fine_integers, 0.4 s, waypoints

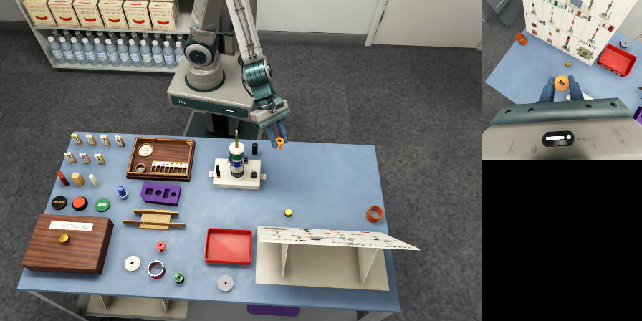R 421 360 260, 43 44 -79, 71 -70 0, 27. Base. Camera 1119 402 1234, -52 -12 -84, -23 97 0
42147,35980,25951,-25414,-10711,-8740,2655,0,0,0

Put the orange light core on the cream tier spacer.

42532,22348,32071,-23138,-13767,-7915,0,9,4,-5
